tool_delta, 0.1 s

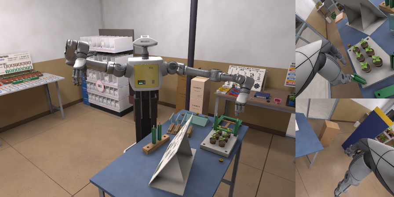R -435 369 1263, 0 100 0, -10 0 -99, 104, tips 9 -10 133, 25 112 135, 6 113 135, -11 113 131. L 623 632 1268, 0 100 0, 55 -1 84, 19, tips 15 -26 134, 17 -76 135, 7 -47 80, -11 -43 71. Base. Camera 851, -1 37 93, 100 2 0

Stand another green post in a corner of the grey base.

R500500500500500500500t500500500m500500500 L534474472499501502499t500500500i500500500m500500500r500500500 B500500500
